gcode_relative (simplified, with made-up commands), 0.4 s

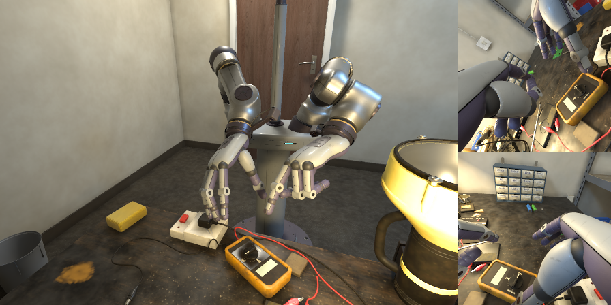R 795 -27 136, 35 36 -87, 82 -57 10, 106, tips 17 -12 136, 28 115 137, 6 115 138, -18 116 134. L 809 91 146, 38 -1 -93, -62 74 -26, 0, tips 36 -86 104, 29 -124 133, 5 -27 84, -11 -25 77. Camera 1228 47 444, -89 -21 -40, -22 98 -2

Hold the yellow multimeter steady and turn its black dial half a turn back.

T1 G91 G1 X-1.1 Y-0.4 Z3.0
T2 G91 G1 X0.0 Y0.2 Z0.9
